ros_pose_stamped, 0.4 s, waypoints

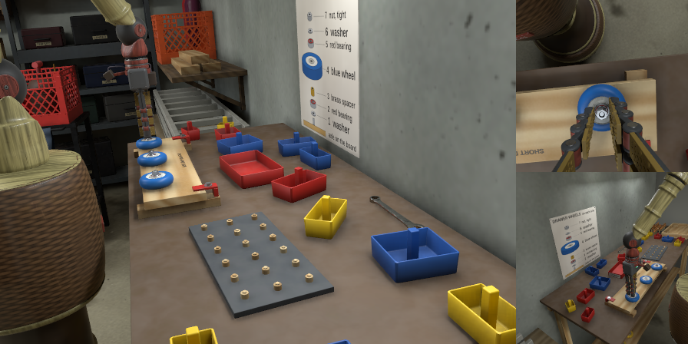R 372 168 91, 0 0 -100, 19 98 0, 20. Base. Camera 176 -1215 387, 34 89 -31, 92 -38 -7
pose: {position: {x: 0.3723, y: 0.1683, z: 0.0913}, orientation: {x: 0.095, y: 0.995, z: 0.000, w: 0.001}}
gripper: {position: 0.0202}
base: {forward: 0.0000, left: 0.0000, turn_left: 0.000}

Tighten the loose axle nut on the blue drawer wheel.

pose: {position: {x: 0.3721, y: 0.1672, z: 0.0917}, orientation: {x: -0.335, y: 0.942, z: 0.000, w: 0.000}}
base: {forward: 0.0001, left: 0.0001, turn_left: 0.000}
